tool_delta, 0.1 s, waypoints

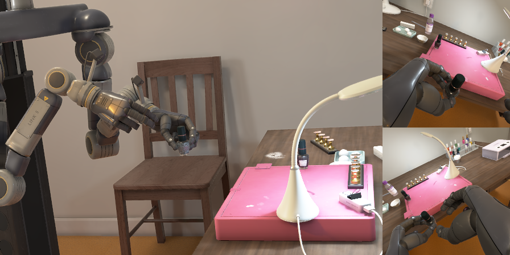R -140 304 1564, 69 62 38, 49 0 -87, 30, tips 15 24 124, 23 69 126, 6 70 125, -10 40 66, -22 39 60. L -60 382 1595, 18 56 -81, -98 0 -21, 22, tips 14 -27 124, 26 -65 126, 7 -63 125, -10 -42 57, -22 -41 52. Camera 1226, -2 21 98, 99 10 0

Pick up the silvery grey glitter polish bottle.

R503498508501500499501t500500500i500500500m500500500r500500500l501500499 L501537491488500508485t505469488i496519493m498515493r501501500l500499499
